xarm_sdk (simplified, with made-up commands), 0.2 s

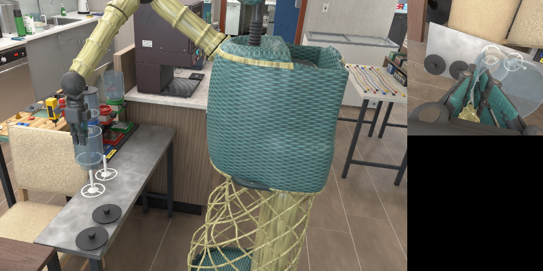R 690 65 314, 1 1 -100, -9 -100 -1, 8. Base. Camera 126 1157 952, 6 -88 -46, -99 -10 4
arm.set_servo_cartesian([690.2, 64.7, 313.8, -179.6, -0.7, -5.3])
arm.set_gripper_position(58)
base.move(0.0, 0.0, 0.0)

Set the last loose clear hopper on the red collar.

arm.set_servo_cartesian([684.9, 3.0, 337.6, -180.2, -1.0, -5.3])
arm.set_gripper_position(0)
